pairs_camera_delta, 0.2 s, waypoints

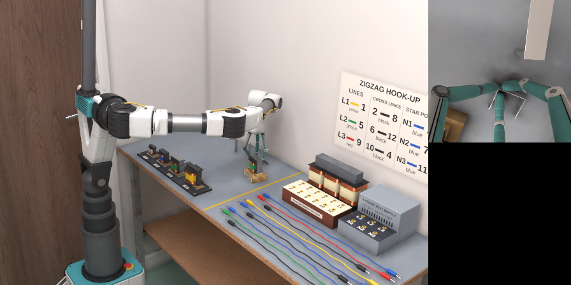R 186 83 2271, 0 91 42, 95 -14 30, 9, tips 0 -9 199, 10 6 200, -10 5 200. Base. Camera 1837, 0 -91 -42

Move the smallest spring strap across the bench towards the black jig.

grip=-5 thumb thumb_x=+0 thumb_y=+3 thumb_z=-1 index index_x=-3 index_y=-1 index_z=-1 middle middle_x=+1 middle_y=-1 middle_z=-1
